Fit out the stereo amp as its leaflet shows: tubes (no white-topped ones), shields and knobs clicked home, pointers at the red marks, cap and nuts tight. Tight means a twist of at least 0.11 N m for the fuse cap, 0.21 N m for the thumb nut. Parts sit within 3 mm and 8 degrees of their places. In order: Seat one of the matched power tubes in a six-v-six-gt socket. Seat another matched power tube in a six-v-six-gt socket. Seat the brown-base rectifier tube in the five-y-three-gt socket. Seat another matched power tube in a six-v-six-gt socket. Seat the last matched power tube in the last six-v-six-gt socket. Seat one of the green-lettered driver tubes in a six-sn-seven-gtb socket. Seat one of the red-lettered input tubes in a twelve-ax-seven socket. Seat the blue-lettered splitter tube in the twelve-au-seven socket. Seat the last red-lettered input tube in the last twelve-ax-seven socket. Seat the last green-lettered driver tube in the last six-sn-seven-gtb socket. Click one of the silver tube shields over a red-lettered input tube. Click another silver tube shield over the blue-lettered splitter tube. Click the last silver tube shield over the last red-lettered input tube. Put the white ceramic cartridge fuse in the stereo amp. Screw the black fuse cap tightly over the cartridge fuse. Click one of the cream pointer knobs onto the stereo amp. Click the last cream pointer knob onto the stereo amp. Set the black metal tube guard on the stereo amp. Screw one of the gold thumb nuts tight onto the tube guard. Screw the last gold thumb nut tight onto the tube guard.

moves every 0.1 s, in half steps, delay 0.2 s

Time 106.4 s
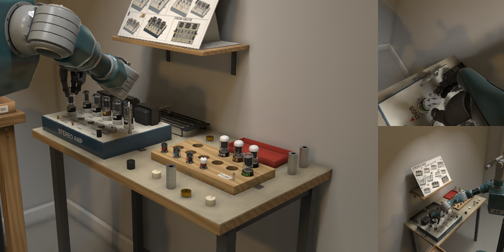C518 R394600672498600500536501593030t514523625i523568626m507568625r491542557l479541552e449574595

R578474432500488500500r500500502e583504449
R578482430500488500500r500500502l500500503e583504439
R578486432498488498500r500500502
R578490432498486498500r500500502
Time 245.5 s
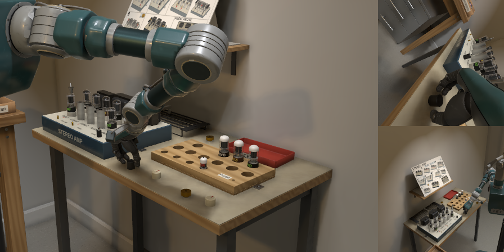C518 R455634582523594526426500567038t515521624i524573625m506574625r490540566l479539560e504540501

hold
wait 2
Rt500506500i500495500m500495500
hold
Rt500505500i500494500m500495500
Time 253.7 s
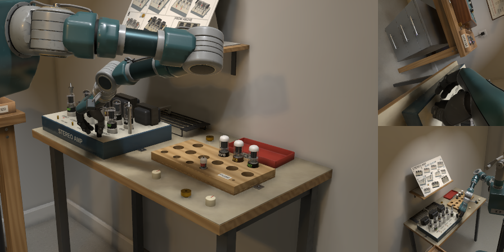C518 R426616605514593535407500537022t516528624i524565625m506565625r490540564l479539559e506545536

R528500595m498500502
R504506573m496488499
R477504530i498492499m499496500
R458498494i499498500m500499500
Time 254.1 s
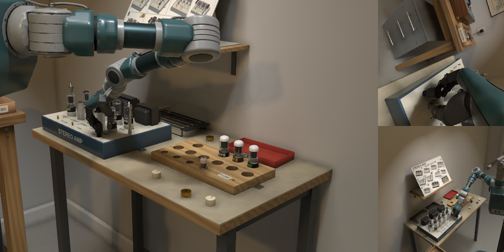C518 R432617618514593535407500537026t515528624i525569626m507567626r490540566l479539559e505539543

R450498450
R455498418i500501500
R479498420
R503496444t507510499
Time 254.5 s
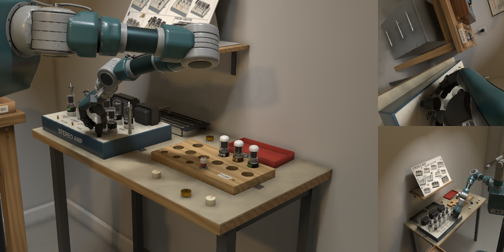C518 R425617615515593535407501537030t509521625i523565625m506565626r490540566l479539559e504544547

R528500478
R540502505t500501500
R542502548
R537500581e498466546
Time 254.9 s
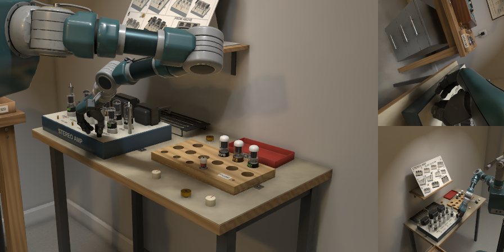C518 R427616605514593535407500537023t516528624i524566625m506565626r490540566l479539559e506545536

R528500595
R504506569m497488497
R474504526i499493499m499497499
R458498492i500498500m500500499
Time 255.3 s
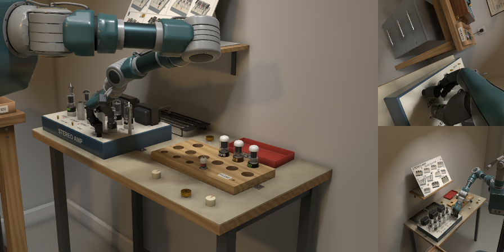C518 R432617619514593535407500537025t515528624i524569626m506567626r490540566l479539559e505539543

R450498450m501501500
R457498418
R479498420
R501496444t508510499
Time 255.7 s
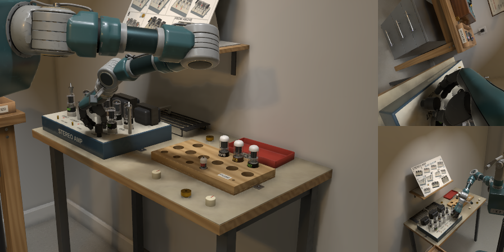C518 R425617615515593535407501537030t508521625i524565625m506565625r490540566l479539559e504544546

R528500480t502503499
R540502507
R542502548t499499500
R537500579m499500500e498464546
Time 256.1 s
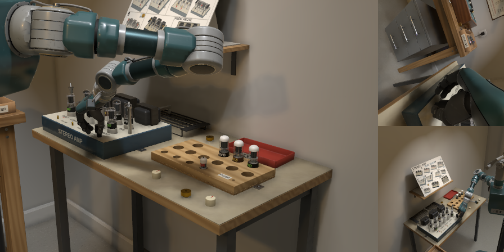C518 R427617605514593535407500537022t516529624i524565625m507566625r490540566l479539559e506545536

R528500593m497498501e491478559
R504506569m497488498
R474504526i498493498m499497499
R456498494i499499500
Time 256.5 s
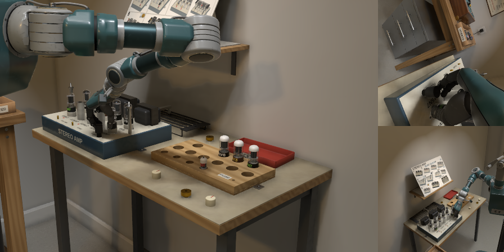C518 R432617618514593535407500537025t515528624i525568626m506567626r490540566l479539559e505539543

R450498450m500501500
R457498418i500501500
R479498420
R503496444t508510499
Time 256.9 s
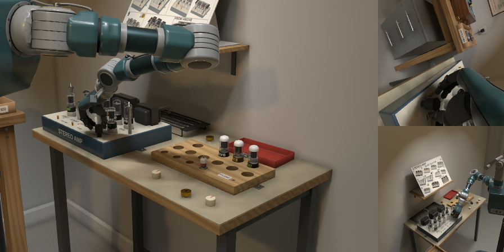C518 R426617617515593535407500537026t511525625i523566626m506565625r490540566l479539559e504544546

R528500478t502504500
R540502507t500501500
R542502548
R537500579e498464546
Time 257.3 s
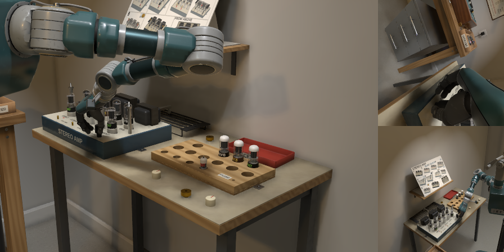C518 R427617605514593535407500537023t516529624i523566625m506566625r490540566l479539559e506545536

R528500595m498498501e493478558
R504504569i499496500m498488498e490498549
R474504524i499493499m500497499
R458498494i500498500
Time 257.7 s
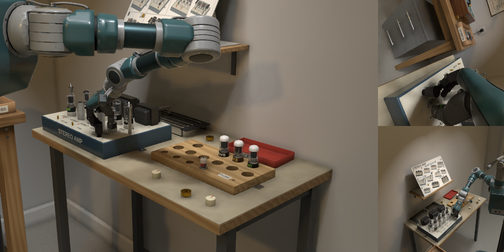C518 R432617619514593535407500537025t515528624i524569626m506567626r490540566l479539559e505539543

R450498452
R455498418
R479498420
R503496444t508510499
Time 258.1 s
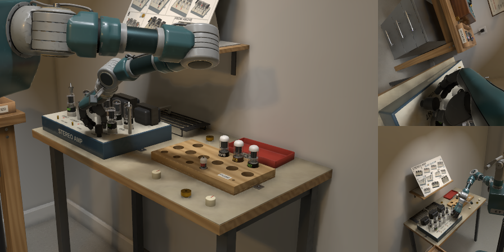C518 R425617615515593535407501537029t508521625i524565625m506565625r490540566l479539559e504544547

R528500478t502503500
R540502505
R542500548
R537500579e496466548
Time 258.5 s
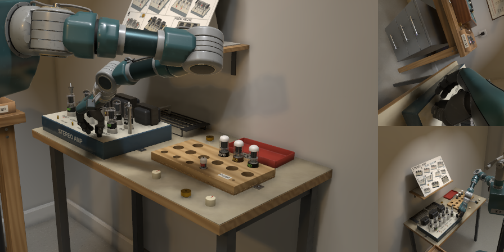C518 R427617605514593535407500537022t516528624i524565625m506565625r490540566l479539559e506545536

R528500595m498500502
R504508573i499499500m497487499
R477506532i497492498m499496499
R458498496i499498500
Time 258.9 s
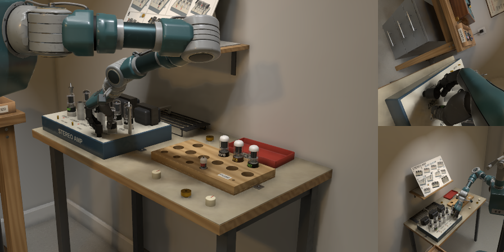C518 R432616618514593535407500537025t515528625i525569626m507567626r490540566l479539559e505539543

R457498460m500501500
R469498441m500501500
R496498457
R514498481t508506499i500501500
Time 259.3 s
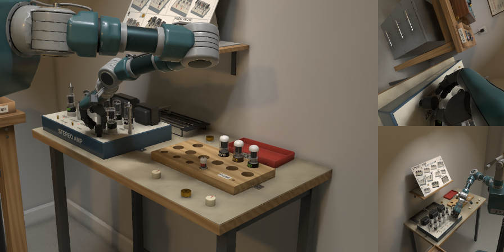C518 R426617616515593535407500537026t509525625i523565626m506565625r490540566l479539559e504543547

R514498499t506507499
R506500502t502503499
Rt499500500
R500500500
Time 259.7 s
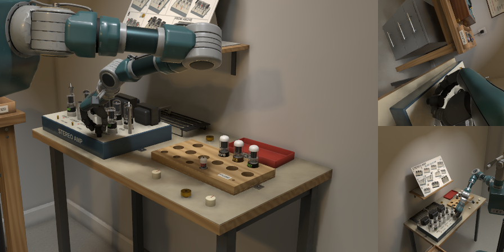C518 R428616612514593535407500537023t517529624i523566626m506566625r490540566l479539559e505543542

Rt499501500i500496499m500497500
R498500500t499504500i500494500m500499500
R498502500i500499500
R498502500t499500500i500499500m500499500
Rt501511497i499493498m500493498r500500499l500501499
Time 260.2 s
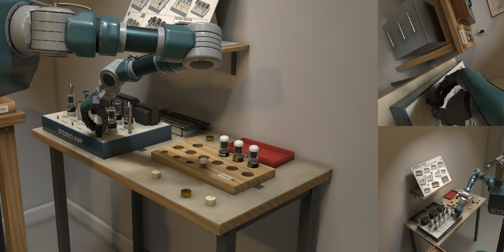C518 R428617613514593535407500537021t515530624i524564626m506566626r490540566l479539559e505543542

Rt503522492i498487495m499488495r500500497l501500498
R498500500500502500500t504529488i498483494m499485493l501500497
R498500500500510500500t503525490i498486495m499487495r500500497l501500497
R496500500500520498500t502519493i498489496m500491496r500500497
R496500500500526498500r500500497l500500498
